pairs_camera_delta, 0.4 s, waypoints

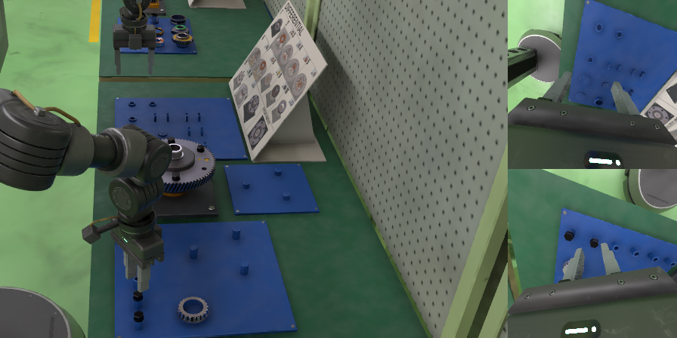R -222 208 1300, -9 83 55, -64 -47 61, 32. L -324 -272 1860, -9 83 55, 97 -4 22, 75. Base. Camera 987, 9 -83 -55

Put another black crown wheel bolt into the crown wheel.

R: position x=-3 y=+31 z=+26 rotation rx=+0.0 ry=+0.1 rz=+0.0 | L: position x=+0 y=+0 z=+0
